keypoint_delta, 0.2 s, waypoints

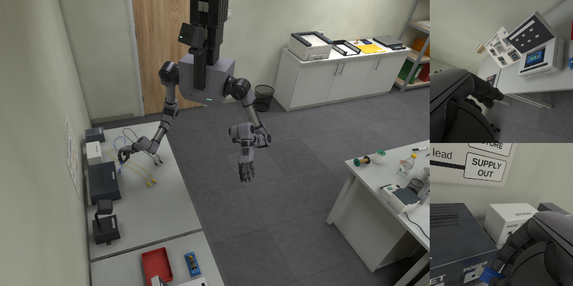R -528 1425 1445, -30 93 -23, -86 -16 48, 5, tips 15 38 123, 21 58 125, 5 58 125, -12 43 55, -28 40 51. L 231 1108 1071, 33 90 -27, 38 14 91, 96, tips 15 12 123, 26 -105 124, 5 -106 125, -16 -106 122, -40 -102 103. Base. Camera 1535, 4 65 76, 100 -6 0

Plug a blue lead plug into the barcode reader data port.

R498494493493498500505502500t501512496i500495498m500496498r500500500l500500500 L500500500t500500500 B500500500
